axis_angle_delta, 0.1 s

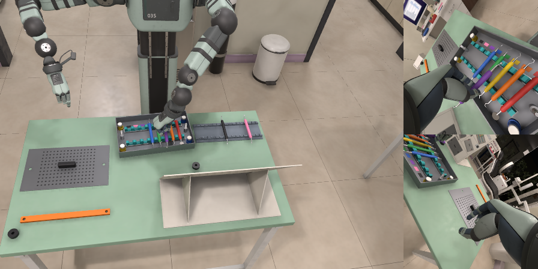R 414 -369 141, 0 0 -100, 94 33 0, 13, tips 12 21 104, 12 58 106, 5 37 62, -8 33 55. L 529 -7 79, -2 25 -97, -7 97 25, 0, tips 12 -31 105, 13 -49 106, 5 -38 55, -9 -35 49. Base. Camera 1339 -84 1048, -62 17 -77, 14 98 11

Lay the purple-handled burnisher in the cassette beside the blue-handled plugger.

right position: 0.0 0.0 0.0; gripper: 1.3; thumb: 0.0 0.0 0.0; index: 0.0 0.0 0.0; middle: 0.0 0.0 0.0; ring: 0.0 0.0 -0.1
left position: -2.0 -4.9 -0.3; rotation: -0.39 -0.16 0.91 0.9; gripper: 0.0; thumb: 0.1 -1.0 -0.3; index: 0.1 1.0 -0.3; middle: 0.0 0.0 0.0; ring: 0.0 0.0 0.0
base: 0.0 0.0 0.0
